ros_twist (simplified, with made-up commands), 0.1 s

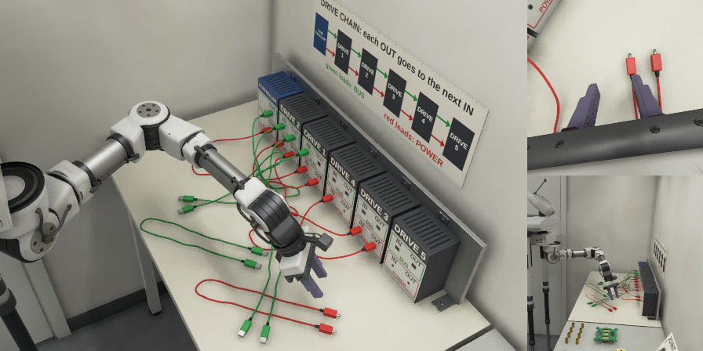R 768 -215 68, 39 -32 -86, -63 -77 0, 44. Base. Camera 337 -820 1053, 32 66 -68, 90 -43 1

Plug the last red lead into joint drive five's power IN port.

twist: {linear: {x: -0.042, y: -0.071, z: -0.046}, angular: {x: 0.02, y: -0.01, z: -0.19}}
gripper: {position: 0.044}
cmd_vel: {linear: {x: 0.000, y: 0.000}, angular: {z: 0.00}}
